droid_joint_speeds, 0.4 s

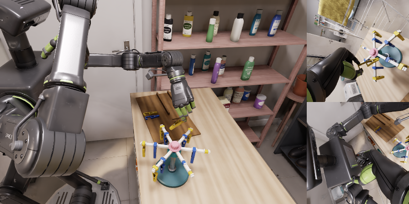R joints 115 38 -55 106 -25 100 -111, 173 -93 526, -82 1 -57, 42 68 -60, 49, tips 15 15 124, 21 79 125, 4 79 125, -12 80 122, -27 82 110. L joints 83 14 -63 73 85 -70 -48, 579 -47 271, 37 -5 -93, 9 100 -1, 7, tips 15 -31 124, 15 -62 126, 7 -44 66, -10 -41 59, -21 -41 53. Torso joints 457. Base. Camera 437 -623 759, 3 81 -59, 100 -2 2

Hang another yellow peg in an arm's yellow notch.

[0.00, 0.00, 0.00, 0.00, 0.00, 0.00, 0.00, 0.48, 0.000, 0.000, 0.000, 0.000, 0.000, 0.000, 0.000, 0.000, 0.000, 0.000, 0.000, 0.000, 0.000, 0.000, 0.000, 0.04, -0.51, -0.12, -0.42, -0.44, 0.53, -0.23, 1.00, 0.000, -0.009, -0.003, 0.002, 0.010, -0.004, 0.000, -0.003, -0.006, 0.000, -0.003, -0.005, -0.002, -0.003, -0.006, 0.000, 0.000, 0.000, 0.000]
